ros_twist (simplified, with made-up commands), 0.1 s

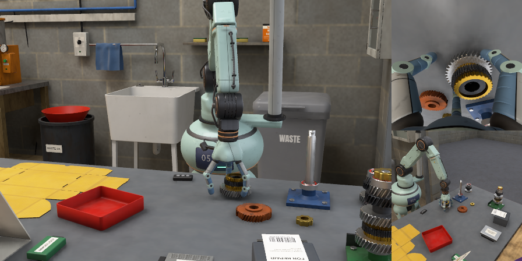R 407 111 24, 0 -1 -100, -58 82 -1, 95, tips 0 -50 146, 51 27 146, -51 28 146. Base. Camera 1669 333 487, -95 -24 -22, -24 97 -1

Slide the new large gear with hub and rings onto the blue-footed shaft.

twist: {linear: {x: 0.001, y: 0.000, z: 0.012}, angular: {x: 0.00, y: 0.00, z: 0.00}}
gripper: {position: 0.080}
thumb: {thumb_x: 0.000, thumb_y: 0.000, thumb_z: 0.000}
index: {index_x: 0.000, index_y: 0.000, index_z: 0.000}
middle: {middle_x: 0.010, middle_y: 0.000, middle_z: 0.000}
cmd_vel: {linear: {x: 0.000, y: 0.000}, angular: {z: 0.00}}
